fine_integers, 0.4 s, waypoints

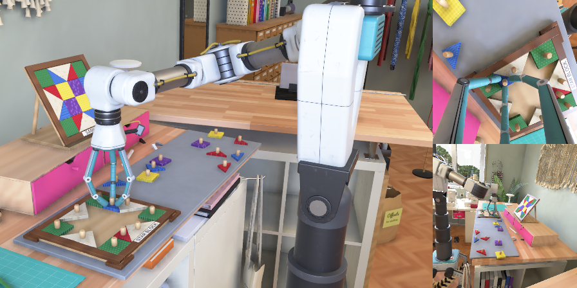R 521 -9 35, 0 0 -100, -49 87 0, 20, tips 0 -17 198, 14 8 199, -14 8 199. Base. Camera -98 801 572, 37 -86 -36, -91 -41 4
52099,-881,3536,8024,-30357,-59,1991,0,-1692,19847,1372,829,19900,-1390,814,19898,0,0,0

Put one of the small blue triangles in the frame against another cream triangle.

52135,-915,3934,8034,-30360,-61,2649,0,-1990,19946,1723,1016,19903,-1639,995,19899,-12,-20,-2
